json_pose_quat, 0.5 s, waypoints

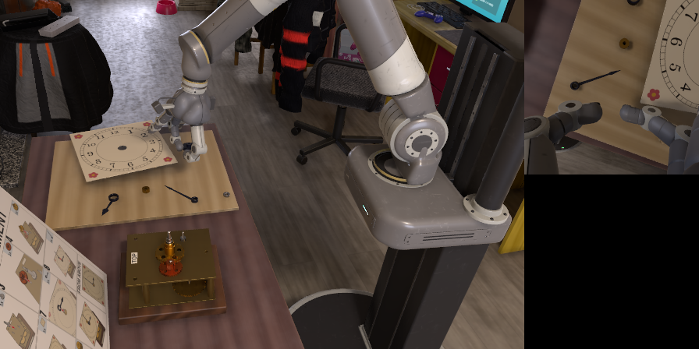R 538 -219 929, 16 7 -98, 43 -90 0, 21, tips 0 -24 158, 30 121 161, 0 20 160, -30 119 162. Base. Camera 568 834 1640, -18 -79 -59, -98 17 7
{"arm": {"position": [0.538, -0.219, 0.929], "rotation": [0.017, -0.972, -0.219, -0.088], "gripper": 0.021, "thumb": [0.000, -0.024, 0.158], "index": [0.030, 0.121, 0.161], "middle": [0.000, 0.020, 0.160], "ring": [-0.030, 0.119, 0.162]}, "base": [0.000, 0.000, 0.000]}

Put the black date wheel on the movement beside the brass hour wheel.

{"arm": {"position": [0.517, -0.396, 0.876], "rotation": [-0.017, -0.991, -0.130, -0.003], "index": [0.030, 0.124, 0.157], "middle": [0.000, 0.021, 0.160], "ring": [-0.030, 0.124, 0.157]}}
